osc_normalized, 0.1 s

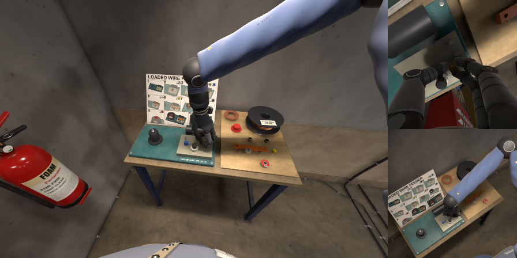R 591 29 70, -3 -12 -99, -52 -85 12, 7, tips 0 -19 176, 15 13 177, -15 9 178. Camera 137 9 614, 70 11 -71, 15 -99 0

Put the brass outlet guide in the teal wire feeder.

[-0.003, 0.001, 0.001, 0.000, 0.000, 0.000, 1.00, 0.000, 0.000, 0.000, 0.000, 0.000, 0.000, 0.000, 0.000, 0.000]
